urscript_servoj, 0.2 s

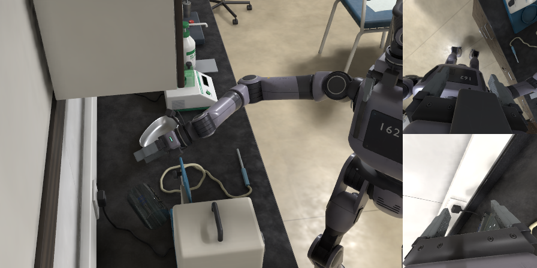R joints 39 69 -30 85 21 -54 -69, 570 -634 1033, 72 -57 -40, -63 -28 -72, 94. L joints 159 -7 -107 57 -19 109 -114, 276 -46 1331, 0 0 -100, 0 -100 0, 94. Torso joints 378. Camera 1410 218 2161, -60 -45 -66, -60 80 0
servoj([0.6772, 1.2086, -0.5271, 1.4888, 0.3644, -0.9468, -1.2099]) # right
rq_move(0) # right
servoj([2.7740, -0.1243, -1.8673, 1.0003, -0.3335, 1.8943, -1.9902]) # left
rq_move(0) # left
set_torso([0.378])

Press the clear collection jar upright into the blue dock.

servoj([0.7582, 1.1486, -0.5149, 1.3899, 0.5836, -1.0447, -1.2893]) # right
